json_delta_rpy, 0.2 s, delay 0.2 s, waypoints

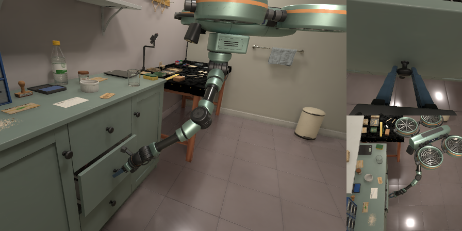R 549 153 76, 61 -31 -73, -45 -89 0, 34. Camera 373 1019 776, -10 -92 -38, -99 7 8

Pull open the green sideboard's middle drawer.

{"arm": {"position": {"x": -75.0, "y": 37.1, "z": 0.1}, "rotation": {"roll": 0.0, "pitch": 0.3, "yaw": 0.0}, "grip": 0.30}}
